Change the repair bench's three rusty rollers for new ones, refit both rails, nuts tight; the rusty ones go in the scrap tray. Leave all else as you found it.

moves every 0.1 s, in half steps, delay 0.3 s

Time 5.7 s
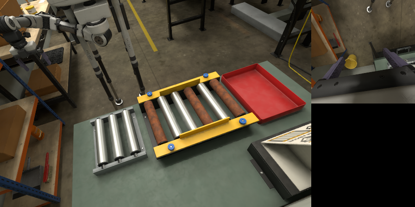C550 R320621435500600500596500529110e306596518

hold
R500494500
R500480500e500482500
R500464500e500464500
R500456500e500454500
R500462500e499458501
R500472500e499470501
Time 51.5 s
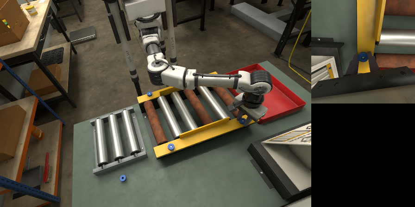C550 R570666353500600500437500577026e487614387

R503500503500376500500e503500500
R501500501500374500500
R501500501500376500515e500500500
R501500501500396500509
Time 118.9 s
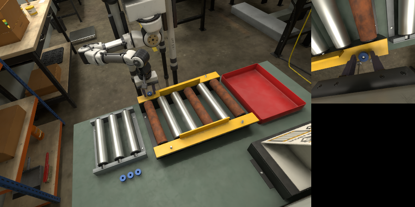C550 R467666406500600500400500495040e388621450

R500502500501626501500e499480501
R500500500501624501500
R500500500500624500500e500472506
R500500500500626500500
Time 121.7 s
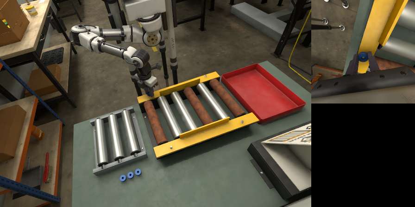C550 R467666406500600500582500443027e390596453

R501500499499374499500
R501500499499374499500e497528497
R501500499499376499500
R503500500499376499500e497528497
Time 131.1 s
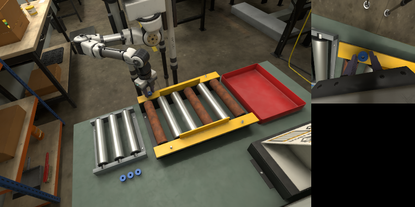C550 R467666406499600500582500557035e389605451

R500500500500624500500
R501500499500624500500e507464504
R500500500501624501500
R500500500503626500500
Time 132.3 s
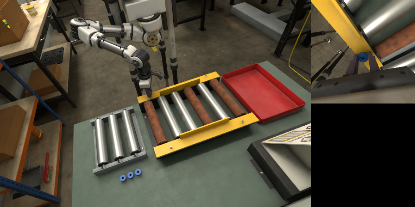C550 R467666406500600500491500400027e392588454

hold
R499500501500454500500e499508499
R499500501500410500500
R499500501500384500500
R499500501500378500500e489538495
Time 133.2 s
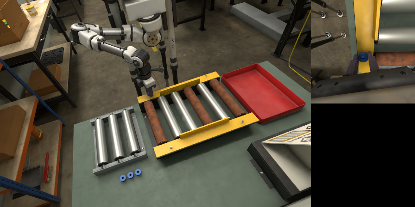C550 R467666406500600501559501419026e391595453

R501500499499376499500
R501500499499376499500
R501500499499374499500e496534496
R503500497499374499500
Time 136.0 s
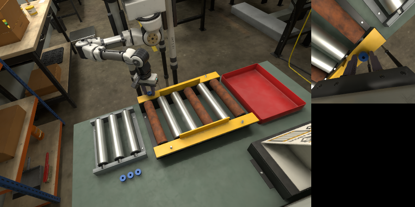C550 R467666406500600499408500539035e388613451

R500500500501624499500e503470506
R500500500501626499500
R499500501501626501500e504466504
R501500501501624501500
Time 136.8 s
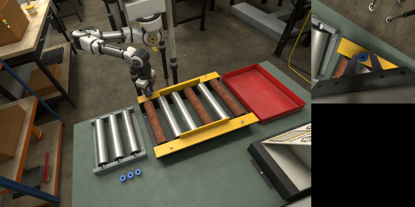C550 R467666406499600500559500581035e390600452

R500500500501624499500
R500498500501626501500e501494499
R500500500501626501500
R501500499500624500500
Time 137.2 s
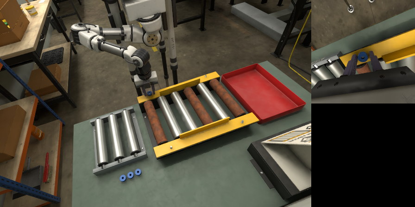C550 R467666406500600500600500505035e391593454

R500500500500624500500e497506503
R501500501500622500487
R500500500500604500500
R500500500501574501500
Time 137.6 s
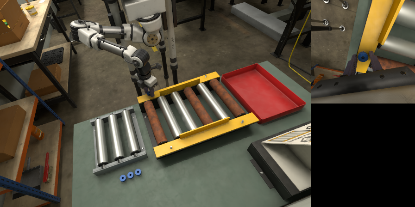C550 R467666406500600500566500425035e392590454

R500500500500502500500
R500500500500432500500
R500500500500390500500e489538495
R500500500499378499495
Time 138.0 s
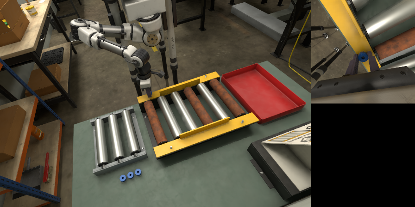C550 R467666406500600500499500400027e392589454

R500498500499374499500e491536497
R500498500499374499500
R500498500499376499500e494532497
R501498499499376499500
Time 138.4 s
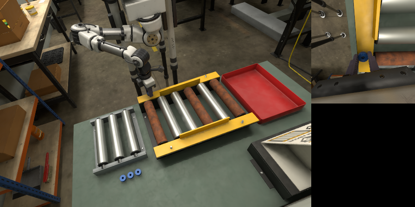C550 R467666406500600500559500419026e390596453

R501498499499374499500e496530496
R501498499499374499500
R501498499499374499500
R501498499500376497500e497532497
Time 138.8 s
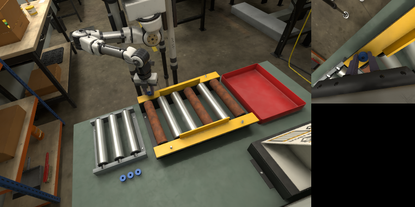C550 R466666406499600500600501495026e389603452

R503496500499376499500
R503496500499374499500e500522497
R503496500499374499500
R503496500499374499500
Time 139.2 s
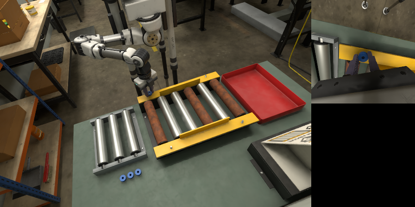C550 R466665406499600500557500582026e388611451

R503496500499374499500e500526497
R503496500500374497500
R503496500500376497500e503520497
R503496500499376499500
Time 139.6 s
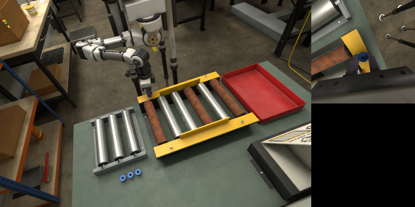C550 R466665406499600500482500598026e388615450

R501496501499374499500e501516499
R501500501500374500500e499488501
R501500501500374500500e499482501
R501500501499378499500
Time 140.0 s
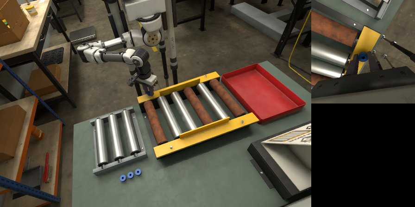C550 R466665406500600500412500547026e388620450

R501500501499396499500e500520500
R501498501500420500500
R500498500500454500500
hold
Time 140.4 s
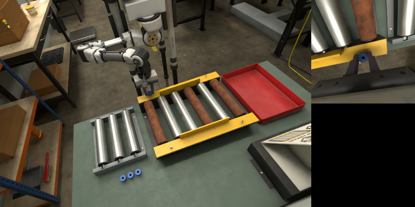C550 R467665406500600499408500460026e388619450

R500500500
hold
R500496500
R500480500
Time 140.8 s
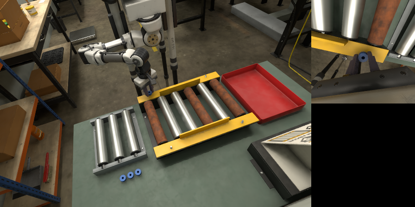C550 R467665406500600500429500429026e388622450

R500462494501504501500
R498452465501522501500
R497456428500542500500e513454463
R495472395500560500500e520458450
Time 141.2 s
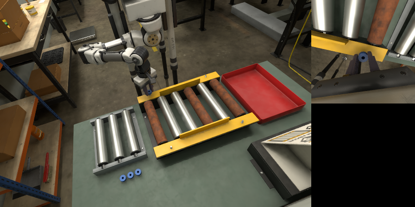C550 R467662406500600500429500430026e388621449

R494488378500568500500e528470438
R494498370500570500500e534476436
R493500369499570501500e538480434
R491502367499572501500e542486432
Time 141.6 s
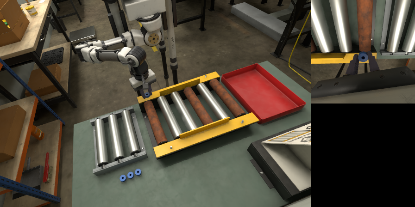C550 R466654387500600501407501462026e393612438

R492500366499572501500e548488430
R492502366497572500500e553490429
R493502369497572500500e558488434
R493504369499572501500e568494429
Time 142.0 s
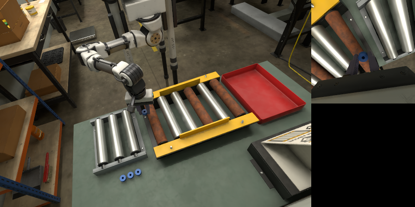C550 R464654363500600501400500506026e399609427

R493506369497570503500e575496430
R493524374497570503500e579506432
R493550386499572501500e578522441
R495584418499572501500e558540456
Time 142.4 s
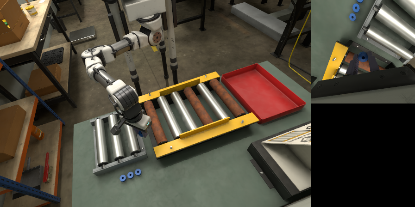C550 R463654336501600501416500554026e412607413

R496608452499566501500e533556474
R497612480499548501500e511556491
R500602494499528501500e501550501
R500584500499512501500e500538500
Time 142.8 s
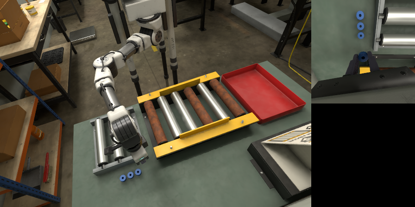C550 R461669315500600501458499591026e429614399

R500562500
R499542501
R499530501
R500516500
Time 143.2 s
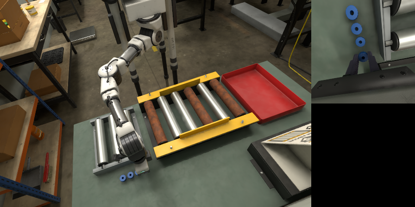C550 R461685314500600500470500595026e429621398

hold
hold
R500502500500500500515
R500502500500500500512
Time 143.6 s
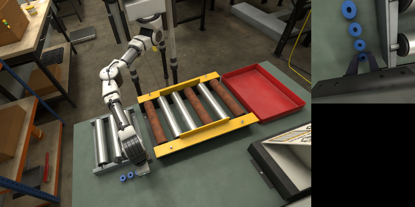C550 R461690314500600500470500595026e429624398

hold
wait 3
R500492500
R500462500
R500424500500500500486
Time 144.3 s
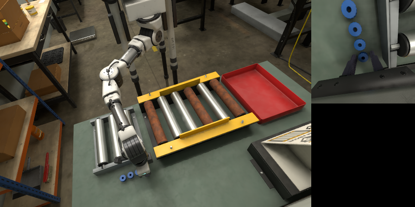C550 R461691314500600500470500595038e430624398

R499390501
R503374506e497436503
R512376525e488432510
R524388550e474440522
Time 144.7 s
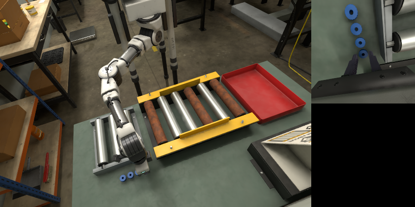C550 R461683314500600500470500595025e429621398

R539426584e456460535
R552458608e446472545
R558486622e446486545
R558496624e453494541
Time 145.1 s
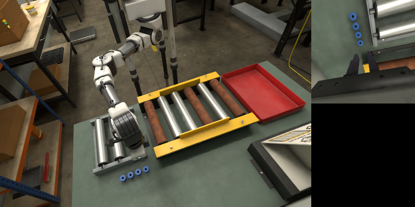C550 R464658319500600500470500595024e426608401

R558502624e461496535
R560502626e470496529
R560502626e478492523
R558502627e482492519
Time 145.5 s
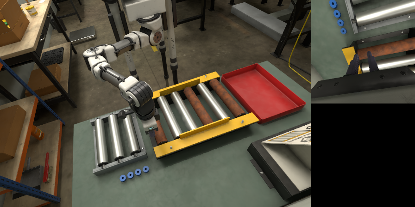C550 R475652342499600499470501595024e415604410

R560502626e489492512
R560500626e500488503
R560500626e507488496
R558502624e515488487
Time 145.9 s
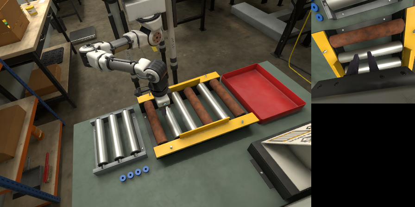C550 R488653371499600499469501595024e410601416

R554502615e522484482
R548500601e528480480
R539500581e528482480
R531502563
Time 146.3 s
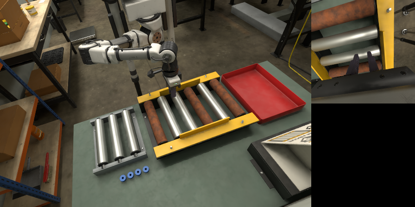C550 R499653393499600499470501595024e412599415

R518502536
hold
hold
R501500499501500499500
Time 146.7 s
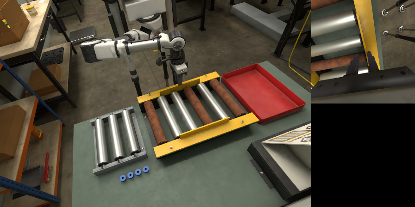C550 R507653411499600499470501595024e417595410

R500504500
R500522500
R500540500
R500546500
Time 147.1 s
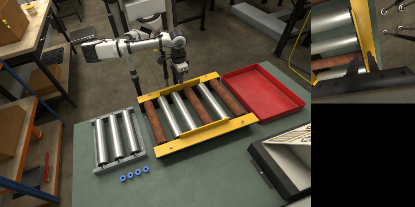C550 R508653412500600500470500595024e418595410

R501542501
R501532501e501510496
R500522500e501504499
R499512499e500502500
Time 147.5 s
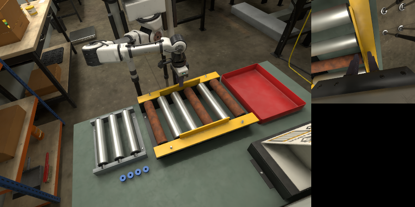C550 R508660412500600500470500595024e418599409

R500506500e499504499
Re499504499
hold
hold
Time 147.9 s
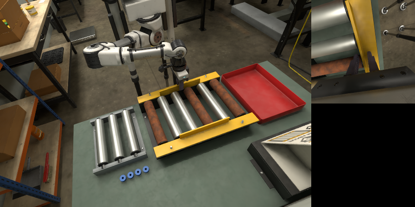C550 R508665412500600500470500595024e418600408

R500500500500500500476
hold
hold
hold
hold
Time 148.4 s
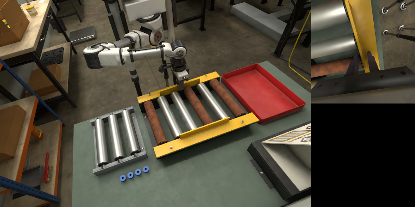C550 R508665412500600500470500595024e418601408

hold
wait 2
R500482500
R500464500
R501452499e499476507
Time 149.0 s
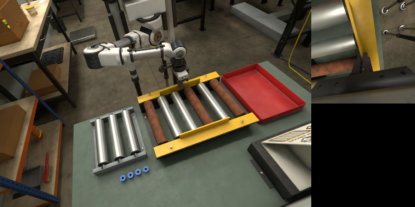C550 R508665412500600500470500595006e418601408

R501448496e502474507
R508446474e507478501
R517448447e515482493
R529464414e531490479
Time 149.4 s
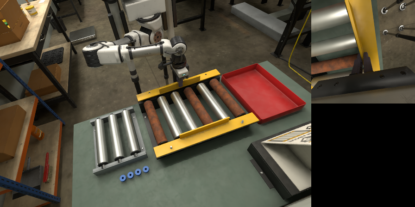C550 R508659412500600500470500595005e418598409

R537482392e540500469
R539494380e549506463
R539498377e551508463
R539498377e556508465
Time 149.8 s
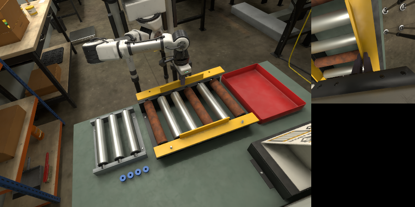C550 R512650402500600500469500595005e422595407

R541498379e561510465
R541498379e568508466
R541498379e573508467
R539500377e580510468
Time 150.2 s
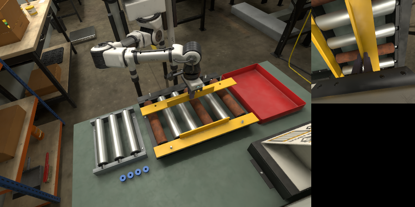C550 R520649377500600501469499595005e432596399

R539498377e588508471
R539500377e597512474
R541506382e607516478
R534532400e596524483
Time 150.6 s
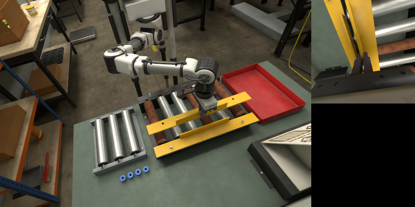C550 R528649352500600501469499595005e448599392

R525562424
R513592457
R504608484
R500606500e491554497
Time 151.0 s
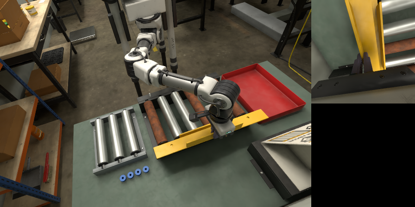C550 R536652328500600501469499595005e468602388

R500592503e496544499
R500572503e501532499
R499554501e503524500
R500536500
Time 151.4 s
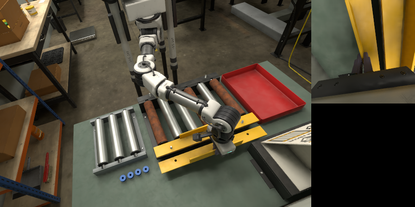C550 R537673323500600500470500595005e472614386

R500524500
hold
R499500501
hold
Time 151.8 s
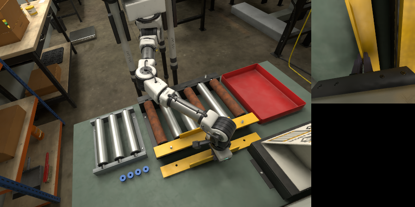C550 R537686323500600500470500595005e473620386

hold
R500502500500500500515
hold
hold
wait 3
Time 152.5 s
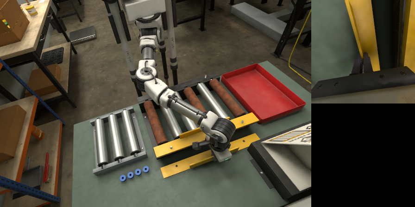C550 R537687323500600500470500595005e473621386

R500480500
R500446500
R499410501500500500503
R497384503e497436503
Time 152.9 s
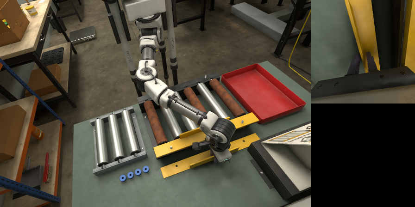C550 R537686323500600500470500595020e473620386

R493378519
R486386547
R476416571
R471452586e421464516
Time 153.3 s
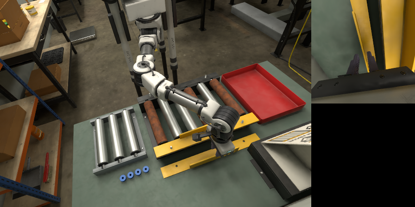C550 R537668323500600500470500595023e472613386

R471482586e427478516
R476496574e442488514
R483502550e463496509
R494504524
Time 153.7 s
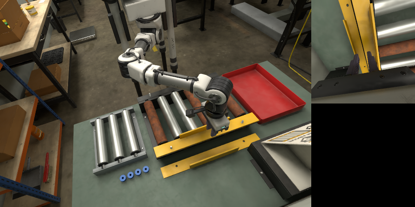C550 R532653338500600499470501595023e459602389

hold
hold
hold
R499522499
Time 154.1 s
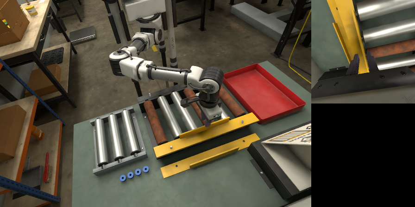C550 R529652347500600500470501595023e451600391

R500542500
R500552500
R500544500
R500532500
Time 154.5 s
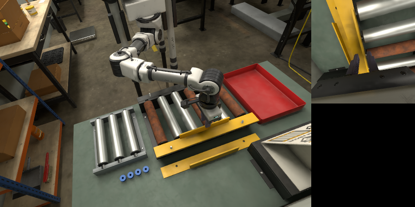C550 R529655347500600500470500595023e451601391

R500522500e501504499
R500514500
hold
hold
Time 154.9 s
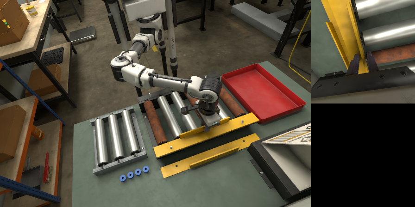C550 R529664347500600500470500595023e450606390

R500500500500500500476
hold
hold
hold
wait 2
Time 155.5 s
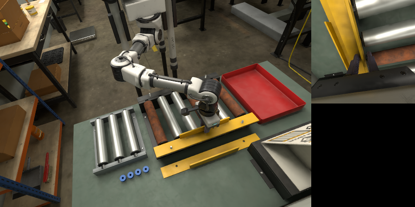C550 R529665347500600500470500595023e450606390

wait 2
R500482500
R500462500
R501446499
R498442496
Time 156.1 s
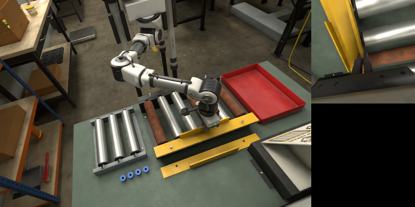C550 R529665347500600500470500595005e450606390

R490438479e503470506
R478438454e511470503
R463456420e518484498
R452478394e528500494
